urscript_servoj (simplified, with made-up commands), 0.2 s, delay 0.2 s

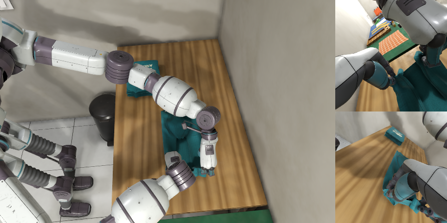R joints 76 49 -56 89 96 -75 -60, 709 -234 85, -1 -4 -100, 1 100 -4, 0, tips 21 44 154, 29 63 155, 4 58 152. L joints 97 -3 -80 39 105 -59 -59, 852 -234 85, 0 -5 -100, -2 100 -5, 0, tips 22 -46 153, 29 -66 155, 5 -59 153. Torso joints 472. Base. Camera 684 -688 1181, 2 58 -81, 100 -9 -3
right: servoj([1.3259, 0.8492, -0.9821, 1.5523, 1.6808, -1.3045, -1.0519])
right: rq_move(255)
right: set_thumb([0.021, 0.044, 0.154])
right: set_index([0.029, 0.063, 0.155])
right: set_middle([0.004, 0.058, 0.152])
left: servoj([1.6891, -0.0453, -1.3942, 0.6789, 1.8284, -1.0317, -1.0377])
left: rq_move(255)
left: set_thumb([0.022, -0.046, 0.153])
left: set_index([0.029, -0.066, 0.155])
left: set_middle([0.005, -0.059, 0.153])
set_torso([0.472])
set_base([0.000, 0.000, 0.0000])

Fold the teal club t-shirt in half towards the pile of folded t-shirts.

right: servoj([1.3333, 0.8480, -0.9861, 1.5657, 1.6670, -1.3070, -1.0333])
right: rq_move(254)
right: set_thumb([0.026, 0.086, 0.135])
right: set_index([0.028, 0.035, 0.142])
right: set_middle([0.007, 0.050, 0.147])
left: servoj([1.6906, -0.0330, -1.3857, 0.6919, 1.8329, -1.0377, -1.0366])
left: set_thumb([0.027, -0.086, 0.135])
left: set_index([0.029, -0.040, 0.142])
left: set_middle([0.007, -0.049, 0.147])
set_base([0.000, 0.000, -0.0002])
